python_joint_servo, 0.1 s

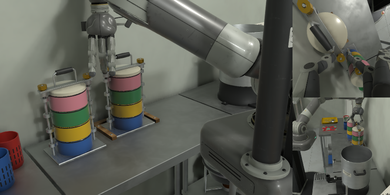R joints -72 57 -86 82 20 115 154, 578 273 255, -5 2 -100, -93 36 5, 32, tips 0 -29 176, 30 114 166, 0 26 178, -30 118 163. Torso joints 674. Camera -450 570 559, 85 -37 -38, -41 -91 -4
arm.servo_j([-1.255, 1.003, -1.498, 1.439, 0.348, 2.003, 2.682])
arm.gripper.move(0.032)
arm.move_thumb(0.000, -0.029, 0.176)
arm.move_index(0.030, 0.114, 0.166)
arm.move_middle(0.000, 0.026, 0.178)
arm.move_ring(-0.030, 0.118, 0.163)
torso.move(0.674)

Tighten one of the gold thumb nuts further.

arm.servo_j([-1.255, 0.999, -1.498, 1.434, 0.341, 2.008, 2.682])
arm.move_index(0.030, 0.123, 0.159)
arm.move_middle(0.000, 0.027, 0.178)
arm.move_ring(-0.030, 0.123, 0.158)
